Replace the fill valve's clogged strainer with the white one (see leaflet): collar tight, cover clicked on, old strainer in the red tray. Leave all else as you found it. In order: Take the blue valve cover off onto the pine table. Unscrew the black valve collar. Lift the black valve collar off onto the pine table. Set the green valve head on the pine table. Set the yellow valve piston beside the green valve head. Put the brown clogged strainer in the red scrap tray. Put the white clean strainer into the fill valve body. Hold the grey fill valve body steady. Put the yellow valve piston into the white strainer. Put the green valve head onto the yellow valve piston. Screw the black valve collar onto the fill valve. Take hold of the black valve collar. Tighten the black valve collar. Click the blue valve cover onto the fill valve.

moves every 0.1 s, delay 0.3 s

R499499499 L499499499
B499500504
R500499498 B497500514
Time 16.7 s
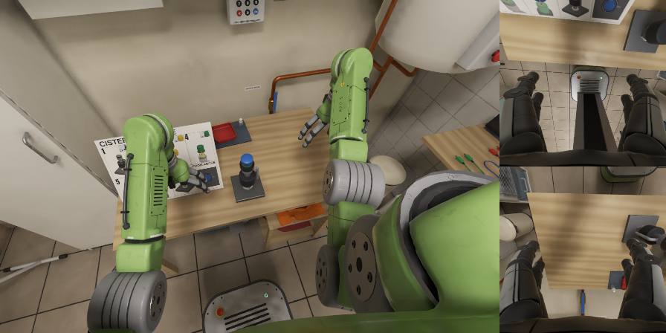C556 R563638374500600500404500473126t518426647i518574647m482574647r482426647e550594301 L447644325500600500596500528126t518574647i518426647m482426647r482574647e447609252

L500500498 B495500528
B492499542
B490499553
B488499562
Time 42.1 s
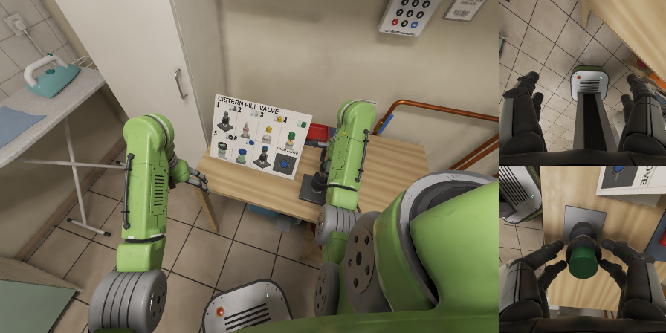C556 R572664359500600500516500599055t519465646i518536646m482536646r482465646e551625288 L447644325500600500596500528126t518574647i518426647m482426647r482574647e447609253

Rt500504500i500501500m500496500r500504500
R499499499500496500500m500496500r500504500
R499499499500476500500t500499500i500499500m500499500r500500501
R499499499500453500500t500512497i500479494m500481495r500519495
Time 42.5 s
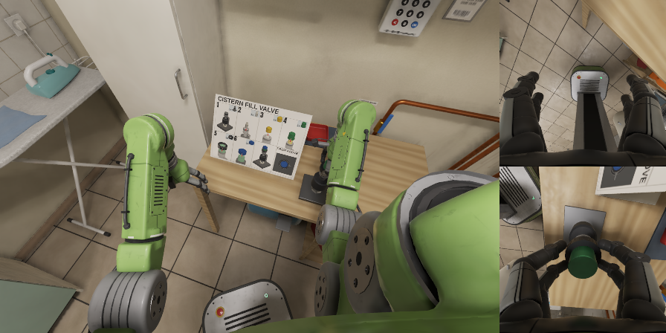C556 R572664359500600500517500598044t519470646i518530647m482530646r482470646e551625288 L447644325500600500596500528126t518574647i518426647m482426647r482574647e447609253

R499499499500442500500t500525491i500461484m500463485r500537484
R499499498500440500500t500533485i500454475m500454475r500547474
R499499498500440500500t500528488i500460480m500459480r500542479
R499498498500440500500t499524491i500465484m500464484r500536484
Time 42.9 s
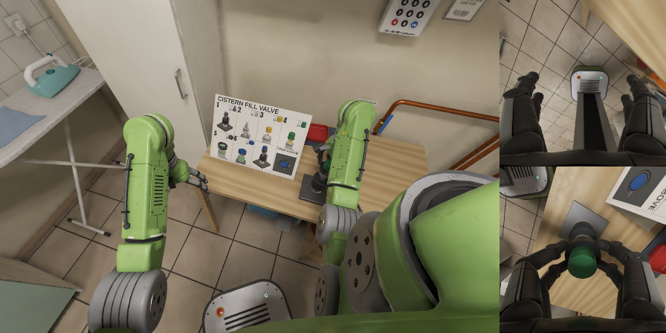C556 R572664359500600500461500592037t519474646i518526646m482527646r482473646e551622288 L447644325500600500596500528126t518574647i518426647m482426647r482574647e447609253

R499498498500440500500t499521493i500468487m500468487r500533487
R499498498500440500500t499519494i500471489m500471489r500530489
R499498499500440500500t499518494i500472490m500472490r500528490
R499498499500440500500t499517494i500474490m500474490r500527490
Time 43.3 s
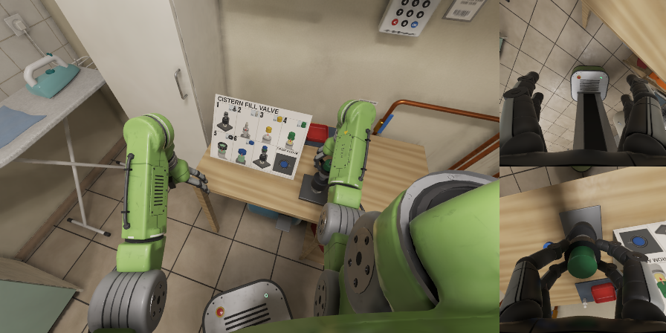C556 R572664358500600500404500526036t519474645i518526645m482526645r482473646e551618286 L447644325500600500596500528126t518574647i518426647m482426647r482574647e447609252

R499498499500440500500i500475491m500475491
R499499499500440500500t499516495i500476492m500476492r500526491
R499498499500440500500r500525491
R499498498500440500500
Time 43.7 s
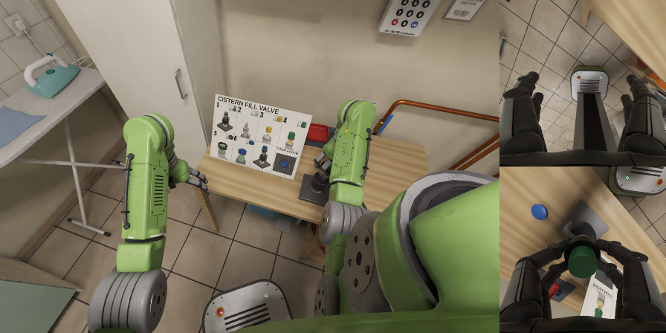C556 R572664359500600499419500441037t519474645i518526646m482526646r482473646e550614286 L447644325500600500596500528126t518574647i518426647m482426647r482574647e447609253

R499498498500440500500e500496499
R498498499500440500500e500501500
R498497498500440500500
R498496498500440500500e500498500
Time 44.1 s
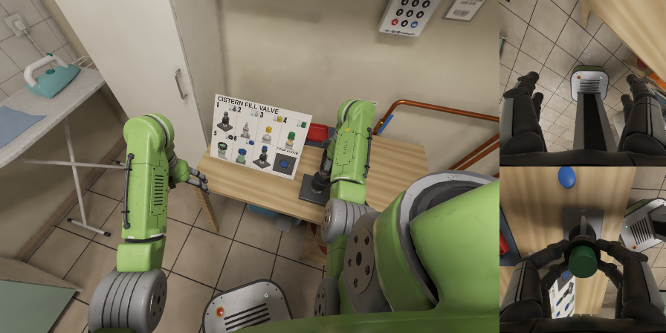C556 R573664359500600499485499401037t519474646i518526646m482527646r482473646e550611286 L447644325500600500596500528126t518574647i518426647m482426647r482574647e447609253

R498496498500440500500t499515495i501477492m501477492r501524492e500501501
R498496498500440500500e501500501
R498496498500440501500e501498501
R499496498500444500500e501497501
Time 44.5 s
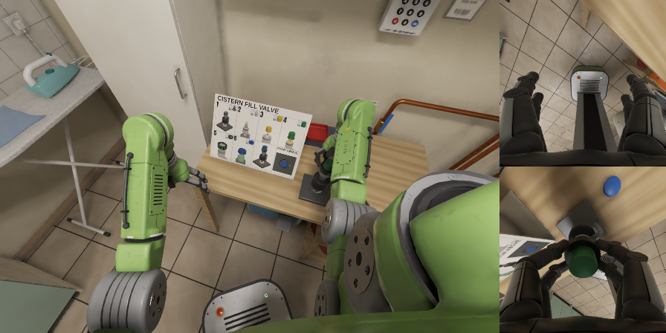C556 R572663358501600500568499427037t519474646i518526646m482527646r482473646e550610285 L447644325500600500596500528126t518574647i518426647m482426647r482574647e446609252

R499496498500465500500
hold
hold
hold
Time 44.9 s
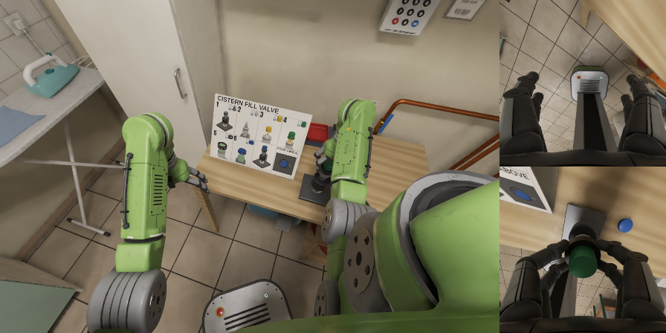C556 R572663358500600500600500501037t519474646i518526646m482527646r482473646e550610285 L447644325500600500596500528126t518574647i518426647m482426647r482574647e446609252

R498497498t500508498i500488497m500488497r500512497
R498499498500502500500t500501500i500499500m500499500r500501500
Rt500499500i500501500m500501500r500499500
R499499498500502500500t500498500i500501500m500501500r500498500
Rt500498500i500501500m500501500r500498500
R499500498500505500500t500497500i500501500m500501500r500497500
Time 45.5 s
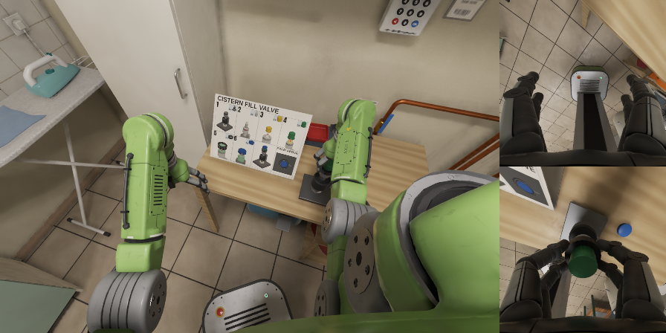C556 R572663359500600500600500505039t519473646i518528646m482529646r482472646e550610285 L447644325500600500596500528126t518574647i518426647m482426647r482574647e446609252

R499500498500525500500t500494500i500506500m500505500r500494500
R499499499500548500500i500507500m500506500
R500498499500558500500t499496501i500506500
R500499499500560500500t499498501i500502500m500502500
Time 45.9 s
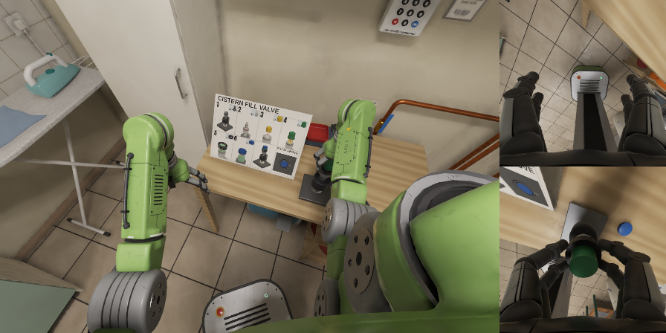C556 R572663359500600500600500501044t519471646i518530647m482530646r482470646e550610285 L447644325500600500596500528126t518574647i518426647m482426647r482574647e447609253

R500499499500560500500
R500499499500559499500i500499500
R499499499500559499500
R499499499500560500500
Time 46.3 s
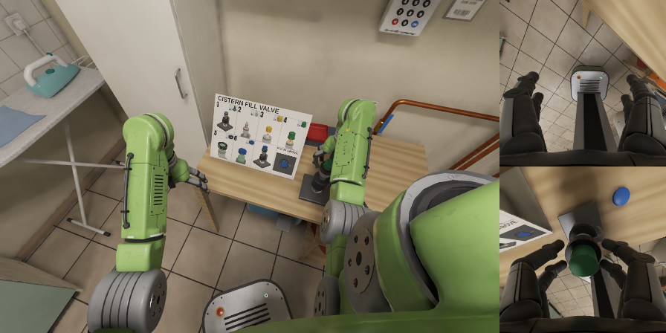C556 R572663359500600500571500430056t519465647i518537647m482536646r482465646e551614286 L447644325500600500596500528126t518574647i518426647m482426647r482574647e447609253

R500499499500560500500
R500499499500560500500
R499499499500559500500
R499499499500559500500
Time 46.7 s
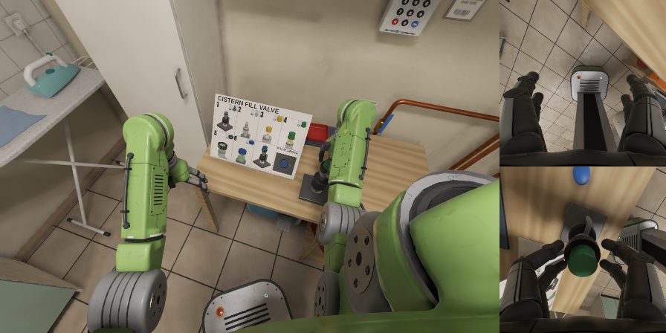C556 R572663359500600500479500402055t518465647i518536647m482536646r482465646e551619287 L447644325500600500596500528126t518574647i518426647m482426647r482574647e447609253

R499499499500559500500e500505502
R500499498500560500500e500501501
R500499498500560500500e500499501
R500499499500559500500e500499501
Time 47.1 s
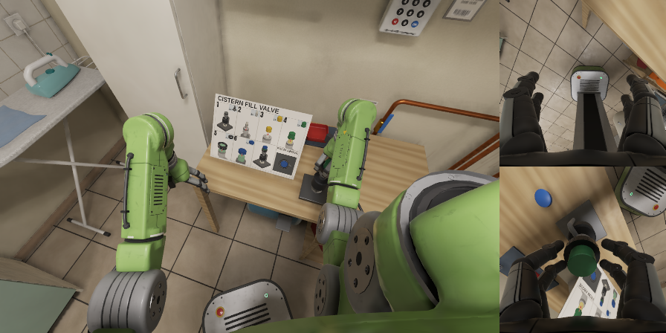C556 R572663359500600500416500445055t518465647i518536647m482536646r482465646e551623288 L447644325500600500596500528126t518574647i518426647m482426647r482574647e447609253

R499499499500559500500e500500501
R499499499500560500500e500500500
R500499499500560500500e500500501
R500499499500555500500e500500500
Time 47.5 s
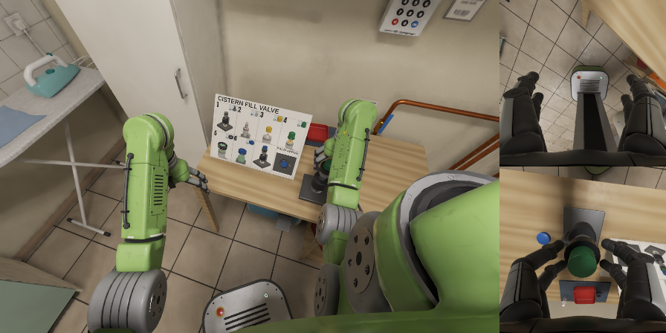C556 R572663359500600500409500541055t518465647i518536647m482536646r482465646e551623288 L447644325500600500596500528126t518574647i518426647m482426647r482574647e447609253

R499499499501535500500
R499499499
R500499498500502500500
hold
